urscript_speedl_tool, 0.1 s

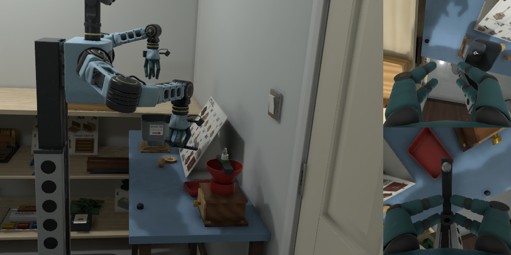R -20 482 1448, 0 100 -1, -34 0 -94, 8, tips 19 -12 108, 19 12 108, -19 17 108, -19 -18 109. L -183 317 2097, 0 100 0, 37 0 -93, 37, tips 19 27 131, 19 -27 131, -19 -26 131, -19 26 131. Base. Camera 653, 2 27 96, 100 -6 0

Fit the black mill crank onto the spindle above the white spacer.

speedl(in_tool([0.197, 0.054, -0.072, 0.01, 0.00, 1.31]), a=5) # right
rq_move(255) # right
set_thumb([0.000, 0.000, 0.000]) # right
set_index([0.000, 0.000, 0.000]) # right
set_middle([0.000, 0.000, 0.000]) # right
set_ring([0.000, 0.000, 0.000]) # right
speedl(in_tool([-0.001, 0.004, -0.001, 0.00, 0.00, 0.00]), a=5) # left
rq_move(170) # left
set_thumb([0.000, 0.000, 0.000]) # left
set_index([0.000, 0.000, 0.000]) # left
set_middle([0.000, 0.000, 0.000]) # left
set_ring([0.000, 0.000, 0.000]) # left
set_base([0.000, 0.000, 0.00])
